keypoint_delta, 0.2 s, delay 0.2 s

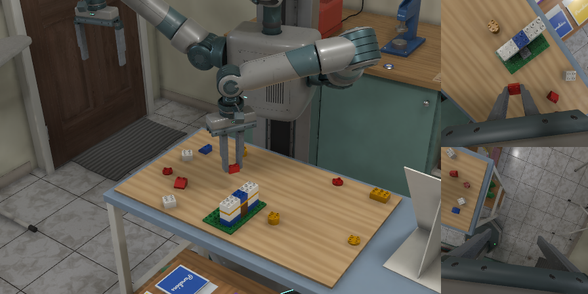R -392 739 1778, 0 100 0, -91 0 41, 128. L 5 922 1421, 0 100 1, -93 0 -38, 30. Base. Camera 1009, -2 52 86, 100 3 0

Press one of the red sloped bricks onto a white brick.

R500500500500500500500500500 L512471445509501524491501474 B500500500
